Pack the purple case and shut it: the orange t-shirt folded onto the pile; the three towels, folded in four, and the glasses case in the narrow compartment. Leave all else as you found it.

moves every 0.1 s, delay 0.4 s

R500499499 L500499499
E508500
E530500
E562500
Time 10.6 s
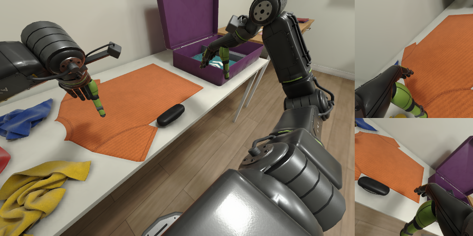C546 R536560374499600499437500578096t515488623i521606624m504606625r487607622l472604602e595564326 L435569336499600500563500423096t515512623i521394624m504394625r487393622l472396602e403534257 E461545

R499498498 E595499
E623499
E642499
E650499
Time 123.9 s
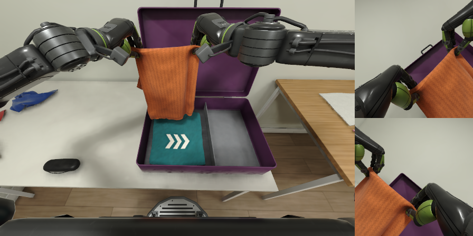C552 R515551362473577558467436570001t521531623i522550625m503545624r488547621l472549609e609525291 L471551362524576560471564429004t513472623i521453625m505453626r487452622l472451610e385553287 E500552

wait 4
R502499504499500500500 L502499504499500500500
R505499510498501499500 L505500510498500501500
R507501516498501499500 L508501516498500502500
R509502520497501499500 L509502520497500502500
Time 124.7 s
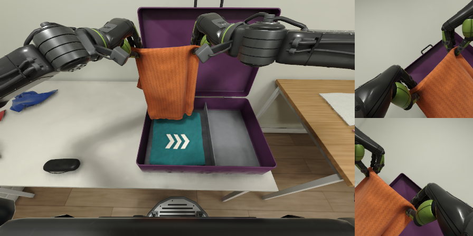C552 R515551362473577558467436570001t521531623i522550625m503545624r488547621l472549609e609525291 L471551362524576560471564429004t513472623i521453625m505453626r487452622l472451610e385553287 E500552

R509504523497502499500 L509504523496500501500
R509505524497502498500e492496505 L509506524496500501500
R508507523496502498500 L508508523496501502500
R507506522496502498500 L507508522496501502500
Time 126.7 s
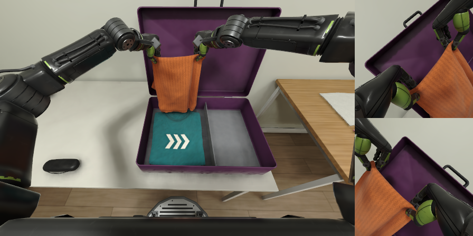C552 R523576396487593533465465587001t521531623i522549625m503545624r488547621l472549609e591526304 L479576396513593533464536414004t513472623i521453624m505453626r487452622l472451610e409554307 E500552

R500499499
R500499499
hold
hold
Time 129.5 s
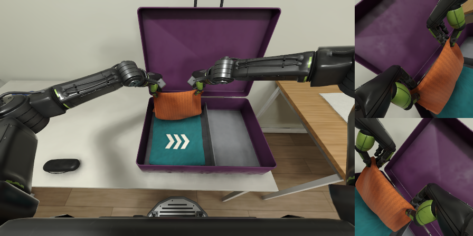C552 R523607375495599513464485592001t521531623i522549625m503545624r488547621l472549609e595535305 L479607375506599514462515409004t513472623i521453624m505453626r487452622l472451610e403565302 E500552

R500521477495500498500e496505503 L500521477495500503500
R500521477495500498500 L500521476494500503500
R500521477495500498500 L500519476494500502500
R500521476494500498500 L499520476494500502500
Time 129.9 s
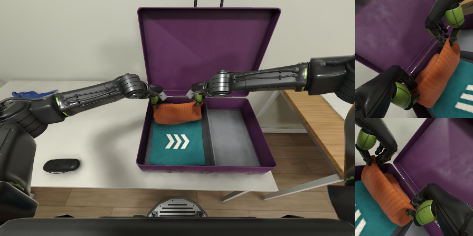C552 R523616365497600507463493593001t521531623i522549625m503545624r488547621l472549609e596538305 L479616365503600507462507408004t513472623i521453624m505453626r487452622l472451610e401568300 E500552

R499521476494499498500 L500520476495500502500
R500520476495499497500 L500520476495500503500
R500519476495500497500 L500519475494501503500
R500518476494500498500e495506503 L500518475494501502500
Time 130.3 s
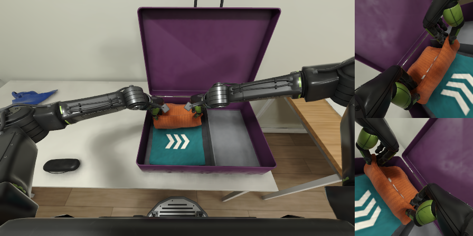C552 R523627353500600498463502593001t521531623i522549625m503545624r488547621l472549609e595541306 L479627353499600498462498407004t513472623i521453624m505453625r487452622l472451610e401572299 E500552

R500518475494500498500 L499518474495500502500e500505498
R500518474495500498500 L499517473495500502500
R499517473495500498500 L500516473495500502500
R500517473495500498500 L500517473495500502500
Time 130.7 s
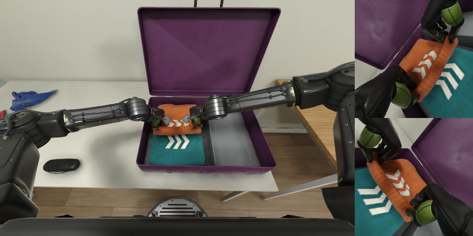C552 R523636343504599490463511592001t521531623i521549625m503544624r488547621l472549609e594546307 L479636343495599490462489408004t513472623i521453624m505453625r487452622l472451610e401576297 E500552

R500516473495500498500 L500516472495500503500
R500515473495500498500 L500515472494500503500
R500514474495500498500 L500513473494501502500
R500512476495500498500e493506503 L500511475495501502500
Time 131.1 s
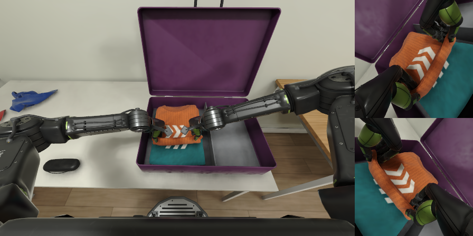C552 R523644332507598482464519591001t521530623i521549625m503544624r488547621l472549609e593550308 L479644332493598483463481409004t513472623i521453624m505453625r487452622l472451610e400579296 E500552

R500509481496500498500 L499509480496500502500
R500505486497500499500 L499508484497500501500
R500503491 L499506489
L499505492
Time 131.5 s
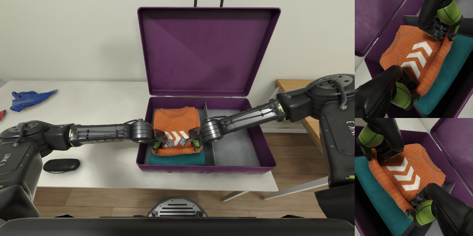C552 R523650321510596475465526590001t521530623i521548625m503544624r488547621l472549609e592555308 L479650321490596476463473411004t514472624i521453624m505454625r487453622l472451610e401583294 E500552

hold
hold
hold
hold
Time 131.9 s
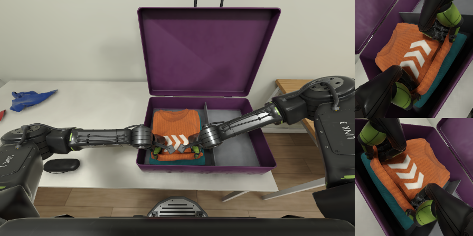C552 R522653315511595472465530589001t521530624i521548625m503544624r488547621l472549609e591556309 L479652316489596473464471411004t515473624i521453624m505454624r488453622l472451610e401584294 E500552

hold
hold
hold
Lt505461483
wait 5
R502499493501499500500 L498503490500500500500
R503497489503499501500 L497501485501500499500
R502497490 L497502487501500499500
hold
R501500499500500500500
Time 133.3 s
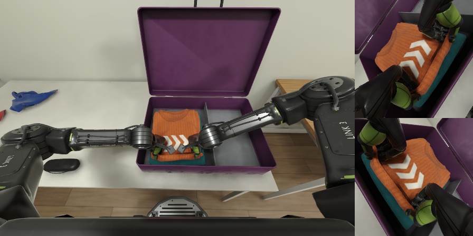C552 R522653315511595472465530589001t521530624i521548625m503544624r488547621l472549609e590556309 L479651316489596473464471411004t515473624i521454624m505454624r488453622l472451610e401584294 E500552

hold
hold
L499502497
hold
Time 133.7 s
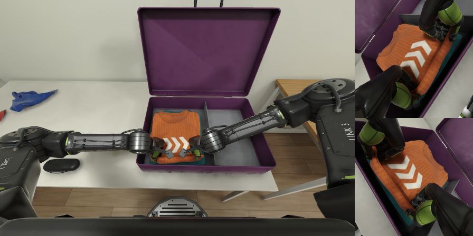C552 R523652312510596474464528589001t521530624i521548625m503544624r488547621l472549609e592557308 L478651313490596475464473411004t515473624i521453624m505454624r488453622l472451610e399585292 E500552

Rt499534485i497479489m502493496 Lt505462484m500509494
Rt497526490i498488494m501501498r499506501l499506501 Lt503470490i499510495m499501498r499494501l499495500
R501499499t495507498i500508500m500515501r499514501l498517501 Lt501489498i500491501m499485501r500487501l499486501
Rt494493501i500521501m500521502r500525502l500523500 Lt500504501i500482501m500480502r500478500l499478501
Rt495490501i501519500m501521501r500517500l501516499 Lt500508501i499479501m500478501l500484500
Rt496488501i500518499m501516500r501510499l501508499 Lt500510501i500478500m500481501l502489499
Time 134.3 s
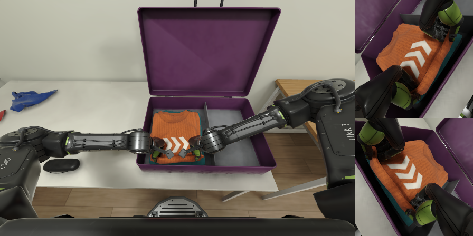C552 R523652312510596474464527589001t521530624i521548625m503544624r488547621l472549609e592557308 L479651313490596475464473411004t515473624i521453624m505454624r488453622l472451610e399585292 E500552

Ri500513499r501503499l501504499 Lt500506500i500479500m500483501r500491500l502495499
Rt500499500i500509499m500506500 Lt500501500i500481500m500486502r500492500
Lt500499500i500483501m500487502
Rm500502501 Lt500498500i500485502r500495500
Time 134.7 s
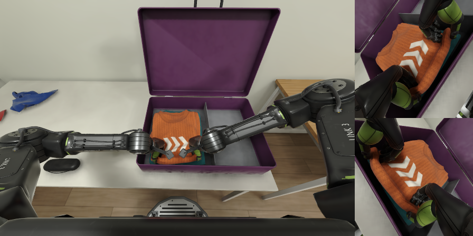C552 R523652312510596474464528589027t516525624i521567625m504567625r487569623l472571610e592557309 L478651312490596475464473411023t515476625i521440624m504437623r487433622l471430610e399585293 E500552

Ri500502501 Li500486502m500490503
Ri500501501 L500503502i500487503
Ri500500501m500501501 Lm500491504r500498500
Ri500499501m500500501 Li501487503r500499501
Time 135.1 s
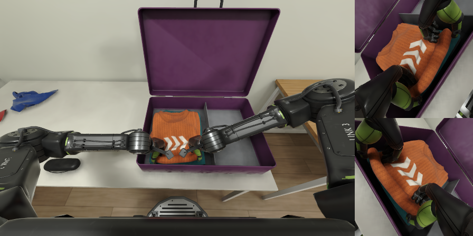C552 R523652313510596474464528589037t515522624i521576624m504573625r488571622l472574609e593557309 L478651313490596475464473411035t515479625i521429623m504428623r488427621l473427610e399585293 E500552

Ri500499501 Lm500492504r500500501
Ri500498500 Lr500501501
Ri500498500 Lr500501500
R501500500t500503500m500499500r500496500l500495500 L500504502r500501500
R501499500t500507499i500497500m500498499 Li501486502r500501500
Rt501510498i500496499m500497499 L500503502r500501500
R501499499t500506499r500497500l500498500 L499503502
R501498499t500501500m500498500l500498500 L499502502m499492503r500501500
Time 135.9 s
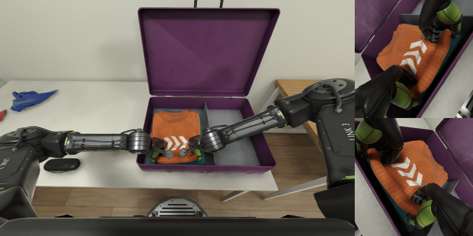C552 R523652313510596475464527589035t515522624i521573625m504572626r488571622l472574609e593557309 L478651313490596475464473411034t515478625i521429625m504428625r488427622l473426610e399585293 E500552

R501498500t500498501i500500501
R501498500t500497501r500499500l500498500 L500502502
R501498500r500499500 L499502502m499493502
Rm500499500r500498500l500498500
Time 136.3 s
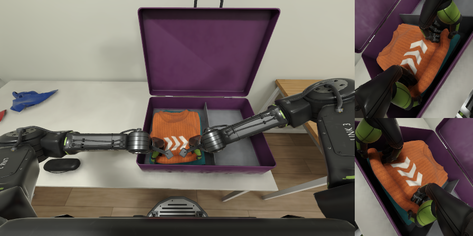C552 R523651313510596474464528589024t516530623i521569624m504569625r488567622l472569609e593557309 L478650313490596475464473411035t515478625i521429626m504428626r488427622l473426610e399584293 E500552

hold
L500502501m499494501
Li500489501
Li500489500m499495501
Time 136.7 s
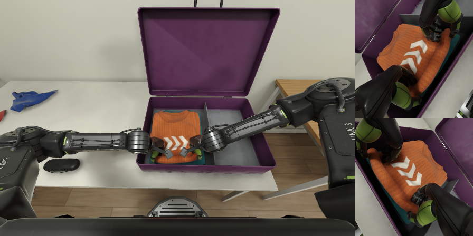C552 R524651313510596474464528589026t515528624i521569625m504568625r488565622l472567609e593557308 L478650313490596475463473411036t515478625i521427626m504427626r488428622l473426610e399584292 E500552

Li500490500
Rt500499500 Lm500496501
Lm500496500
R500495499501501500500 L499498501i500491500e500496502
R501489499 L498492501501499500500i500492501m499497501e498493502
R503482500502502501500 L497484502502498500500
R505476500502502501500t500496501i500502500m500504501r500508500l501508500 L495477501502498499500i500499500
R509473500503503501500 L493473501503497499500i500505500m501504499
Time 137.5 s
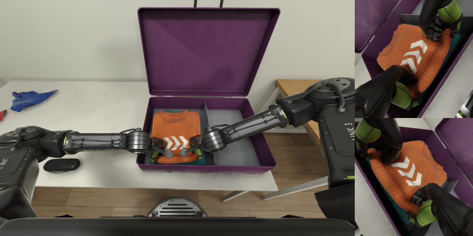C552 R523651313510596474464528589026t515527624i521569625m504567625r488564622l472565609e593556308 L478650312490596475463473411036t515478625i521427626m504427626r488428622l473426610e399584292 E500552

R511472500505504501500t500496500e514482491 L490472501505496499500i500508499
R514473501506505502500 L487473502506496498500i500508500m501504499
R517475503506504502500 L484474504506496498500i500505499
R520476505506504501500 L480475506506495499500
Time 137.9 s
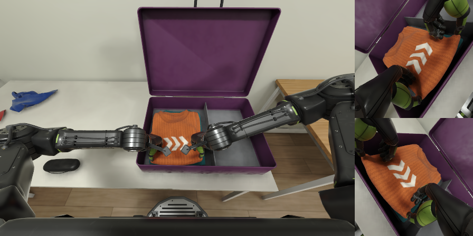C552 R525643313508597477466525591030t515525624i521570625m504569625r488568622l472570609e596553306 L476643313491597477466475409041t515478625i521420626m503424627r488428622l473426610e397581292 E500552

R523477505506505501500 L478476506506495499500
R526478506506505502500 L475478507506495498500
R529480507506504502500e532500467 L472480508506496498500e477481475
R530482508506504501500e530503465 L470483509506496499500e479482473
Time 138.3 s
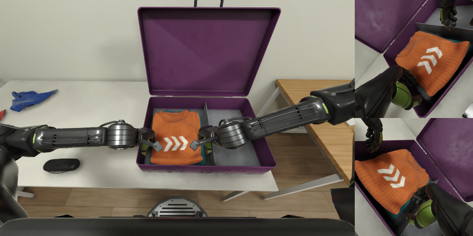C552 R531632315505599485472516595034t515522624i521571625m504571626r488571622l473573609e604546301 L470631315495599485471484406034t515478625i521429625m504429626r488428622l473426610e390575288 E500552

R529485508505504501500 L471486509505496499500e480484472
R526489507504503501500 L475489508504497499500
R521493506503503501500e516509474 L480492506504497499500
R513495504502502500500e511510483 L487495503
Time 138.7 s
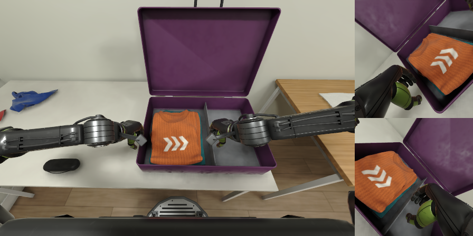C552 R542623318501600494478506597034t515522624i521571625m504571626r488571622l473573609e617544289 L459623319498600494477493403034t515478625i521429625m504429626r488428622l473426610e381568279 E500552

R506498501e503505494 L494498501
hold
hold
hold
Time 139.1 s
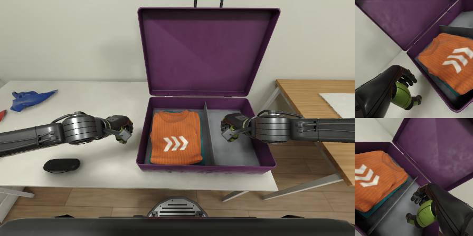C552 R552619322499600499483501599034t515522624i521571625m504571626r488571622l473573609e626545276 L449619322500600500482500402034t515478625i521429625m504429626r488428622l473426610e375563269 E500552

hold
hold
hold
hold
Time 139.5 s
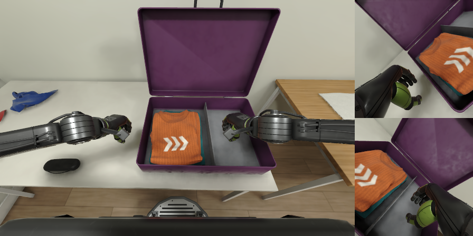C552 R553619322500600500483500599034t515522624i521571625m504571626r488571622l473573609e627547274 L448619323500600500482500402034t515478625i521429625m504429626r488428622l473426610e374562267 E500552

R500499499 B500501500
B500504500
B500509500
B500515500
B501520500
B501525500
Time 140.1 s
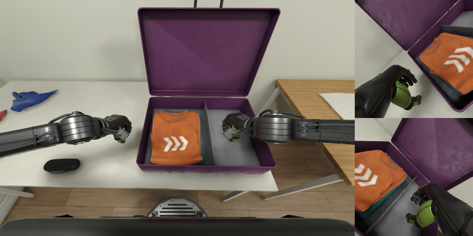C552 R553619322500600500483500599034t515522624i521571625m504571626r488571622l473573609e627547274 L448619323499600500482500402034t515478625i521429625m504429626r488428622l473426610e374563267 E500552

B501529500
R499499499 B501533499
B501538499
B501542500
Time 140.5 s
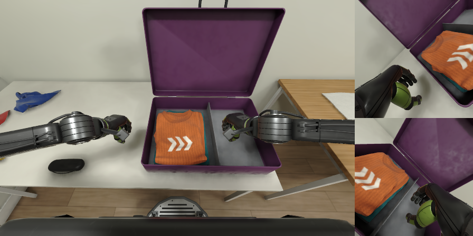C552 R553619322500600500483500599034t515522624i521571625m504571626r488571622l473573609e627547274 L448619323499600500482500402034t515478625i521429625m504429626r488428622l473426610e374562267 E500552

B501546500
B501549500
B501552499
B502555499
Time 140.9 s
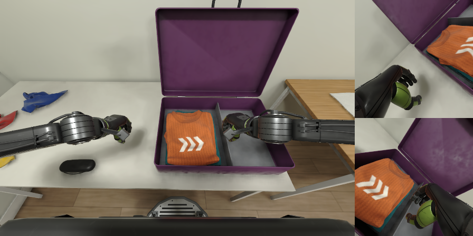C552 R553619322500600500483500599034t515522624i521571625m504571626r488571622l473573609e626547274 L448619323499600500482500402034t515478625i521429625m504429626r488428622l473426610e373563267 E500552

B502559499
B502562500
B502563500
B502565500
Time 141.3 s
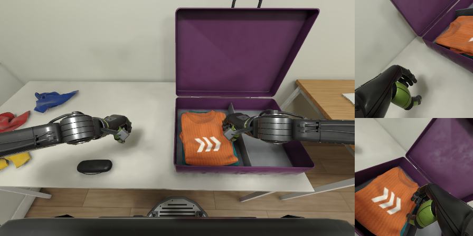C552 R553619322500600500483500599034t515522624i521571625m504571626r488571622l473573609e630547274 L448619323499600500482500402034t515478625i521429625m504429626r488428622l473426610e377562267 E500552

B501567499
B501568499
B502568499
B502569500
